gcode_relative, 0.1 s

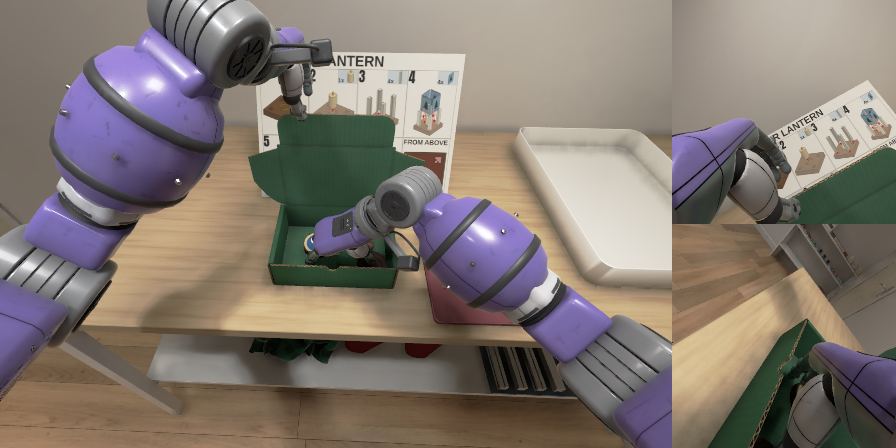R 525 15 23, 26 -7 -96, -1 100 -7, 70, tips 15 -10 123, 15 105 124, 6 44 75, -10 40 66. L 621 76 284, 34 -13 -93, -94 -1 -34, 30, tips 15 -24 124, 21 -70 125, 4 -69 125, -12 -70 122. Base. Head 3 48. Camera 177 4 512, 67 3 -74, 5 -100 0

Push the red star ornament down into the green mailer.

T1 G91 G1 X-0.1 Y2.3 Z-0.5 A0.0 B0.0 C0.0 S66.9
